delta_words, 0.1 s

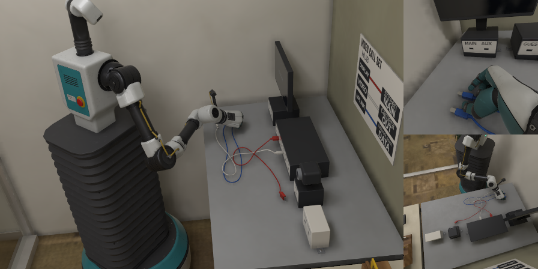R 36 1174 1780, 1 74 67, 100 0 -2, 16, tips 15 25 124, 15 68 126, 7 43 74, -10 40 66, -21 39 59. Base. Camera 1192, -6 57 82, 100 10 0

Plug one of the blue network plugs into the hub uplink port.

R right 1 down 5 tipaway 0 close 1t500500500i500500500m500500500r500500499l500500500 B500500500
